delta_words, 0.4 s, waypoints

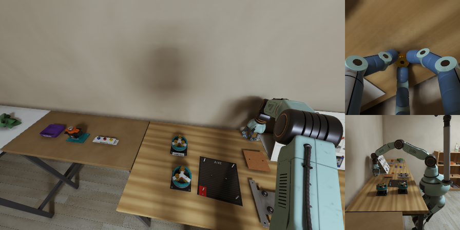R 497 652 498, 0 100 1, -24 -1 97, 15, tips 0 -15 147, 12 8 146, -15 9 147. Base. Camera 669, 0 68 74, 100 0 0

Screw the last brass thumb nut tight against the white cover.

R left 8 up 20 near 6 close 14t500508496i492495495m510493495 B500500500
